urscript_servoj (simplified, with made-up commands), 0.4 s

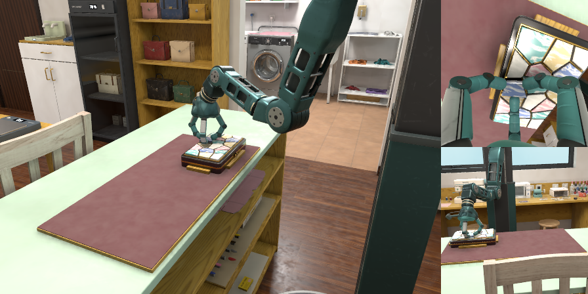R joints 24 12 98 8 -71 168, 482 -159 58, 0 0 -100, -98 20 0, 31, tips 0 -24 136, 20 12 136, -20 12 136. Torso joints 705. Base. Camera -40 799 506, 40 -83 -40, -90 -44 0
servoj([0.4125, 0.2100, 1.7109, 0.1481, -1.2416, 2.9286])
rq_move(202)
set_thumb([0.000, -0.024, 0.136])
set_index([0.020, 0.012, 0.136])
set_middle([-0.020, 0.012, 0.136])
set_torso([0.705])
set_base([0.000, 0.000, 0.0000])

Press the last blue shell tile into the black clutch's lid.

servoj([0.4126, 0.2124, 1.7208, 0.1478, -1.2536, 2.9291])
rq_move(192)
set_thumb([0.000, -0.026, 0.136])
set_index([0.022, 0.013, 0.136])
set_middle([-0.022, 0.012, 0.137])
set_base([0.000, 0.000, -0.0002])
